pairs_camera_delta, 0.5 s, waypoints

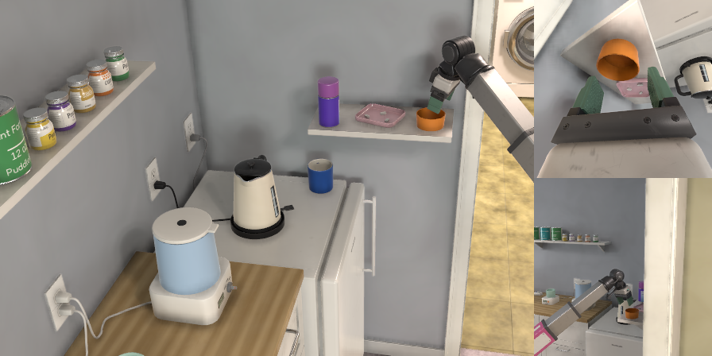R 514 -229 2053, -10 69 72, -57 55 -60, 70. Camera 1198, -7 -86 -51

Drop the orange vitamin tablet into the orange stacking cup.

position x=+9 y=-6 z=-39 rotation rx=+1.9 ry=-0.9 rz=+1.2
